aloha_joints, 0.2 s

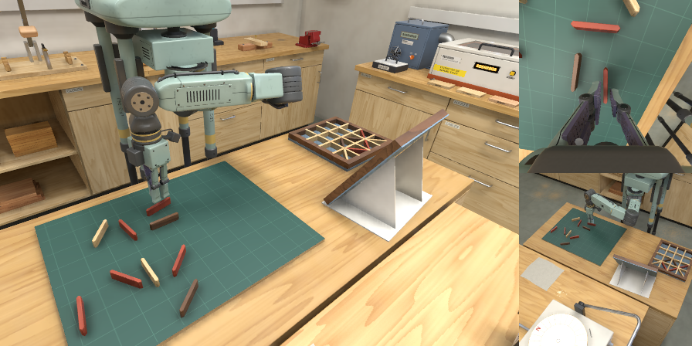R joints -25 106 76 126 -111 -91 -28, 501 -241 68, 0 0 -100, -97 -26 0, 15. Torso joints 617. Base. Camera 1146 -441 548, -65 53 -55, 61 79 4
[-0.441, 1.853, 1.329, 2.205, -1.938, -1.594, -0.493, 0.13, 0.617, 0.000, 0.000, 0.000]

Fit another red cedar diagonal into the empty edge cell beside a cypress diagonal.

[-0.438, 1.832, 1.363, 2.221, -1.903, -1.576, -0.501, 0.13, 0.617, 0.000, 0.000, 0.000]
